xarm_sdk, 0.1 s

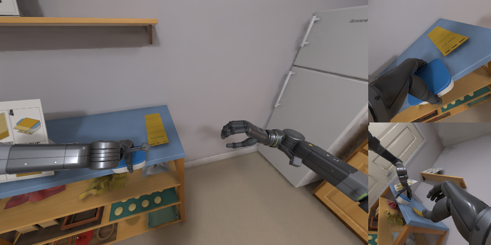R 522 -118 989, 3 87 -50, 2 50 87, 35, tips 15 22 124, 20 72 125, 4 71 125, -13 72 121, -27 74 109. L 489 270 888, 15 5 -99, -93 -33 -16, 96, tips 17 7 124, 20 -109 122, 3 -102 125, -13 -105 121, -28 -101 104. Base. Head 5 28. Camera 140 8 1326, 82 8 -57, 9 -100 -1
right.set_servo_cartesian([521.6, -117.7, 989.1, 119.9, -0.1, 177.8])
right.set_gripper_position(307)
right.move_thumb(15.3, 21.9, 124.2)
right.move_index(20.5, 71.8, 125.2)
right.move_middle(4.0, 71.3, 125.0)
right.move_ring(-12.5, 71.8, 121.3)
right.move_little(-27.4, 73.8, 109.1)
left.set_servo_cartesian([488.9, 270.5, 887.9, -170.8, 0.0, -70.2])
left.set_gripper_position(850)
left.move_thumb(16.8, 6.6, 124.5)
left.move_index(20.5, -109.3, 122.3)
left.move_middle(3.5, -102.4, 125.4)
left.move_ring(-13.1, -105.1, 120.9)
left.move_little(-27.8, -100.8, 104.3)
base.move(0.0, 0.0, 0.0)
head.move(5.1, 28.0)

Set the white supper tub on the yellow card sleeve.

right.set_servo_cartesian([522.3, -117.4, 988.8, 120.0, -0.1, 177.9])
right.set_gripper_position(305)
right.move_thumb(15.3, 21.6, 124.1)
right.move_index(20.6, 71.1, 124.8)
right.move_ring(-12.5, 71.5, 121.3)
right.move_little(-27.5, 74.0, 109.1)
left.set_servo_cartesian([490.6, 270.7, 904.6, -171.0, -0.1, -70.1])
left.set_gripper_position(725)
left.move_thumb(14.4, -23.8, 126.3)
left.move_index(20.8, -87.9, 127.4)
left.move_middle(4.6, -89.3, 125.4)
left.move_ring(-11.9, -96.3, 123.0)
left.move_little(-27.9, -98.7, 105.3)
base.move(0.0, -0.2, 0.0)
